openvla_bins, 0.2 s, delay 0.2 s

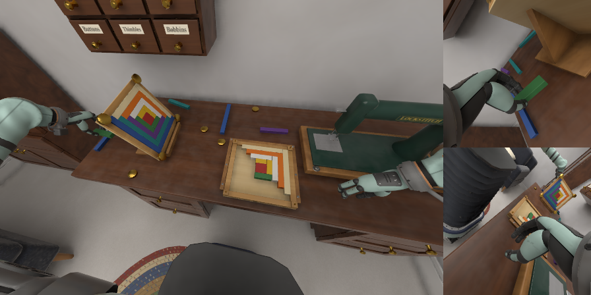R 370 134 419, 5 58 81, -98 -13 15, 26, tips 13 20 104, 20 59 105, 6 59 105. L -480 -65 577, 3 56 83, -27 80 -54, 15, tips 13 -26 104, 20 -53 106, 6 -54 105. Base. Head 11 41. Camera 514, -5 -58 -81

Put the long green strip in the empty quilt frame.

128 128 128 128 128 128 81 128 128 128 128 128 128 128 128 128 147 152 108 137 149 165 0 128 128 128 128 128 128 128 128 128 128 128 128 128 128
